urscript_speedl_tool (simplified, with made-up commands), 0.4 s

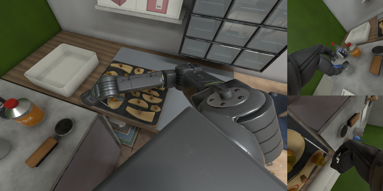R -240 506 339, -35 58 73, -69 37 -62, 0, tips 14 33 91, 16 44 92, 6 37 59, -8 34 53, -18 33 48. L -482 318 -23, -14 94 31, 40 34 -85, 30, tips 13 -18 105, 20 -61 106, 6 -61 106, -8 -34 55, -18 -33 50. Base. Head -40 56. Camera 601, 0 83 56, 100 0 0

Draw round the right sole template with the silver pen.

right: speedl(in_tool([-0.023, -0.079, 0.072, 0.34, 0.35, 0.68]), a=5)
right: rq_move(255)
right: set_thumb([0.000, 0.000, 0.000])
right: set_index([0.000, 0.000, 0.000])
right: set_middle([0.000, 0.000, 0.000])
right: set_ring([0.000, 0.000, 0.000])
right: set_little([0.000, 0.000, 0.000])
left: speedl(in_tool([0.000, 0.000, 0.000, 0.00, 0.00, 0.00]), a=5)
left: rq_move(159)
left: set_thumb([0.000, 0.000, 0.000])
left: set_index([0.000, 0.000, 0.000])
left: set_middle([0.000, 0.000, 0.000])
left: set_ring([0.000, 0.000, 0.000])
left: set_little([0.000, 0.000, 0.000])
set_base([0.000, 0.000, 0.000])
set_head([0.00, 0.00])
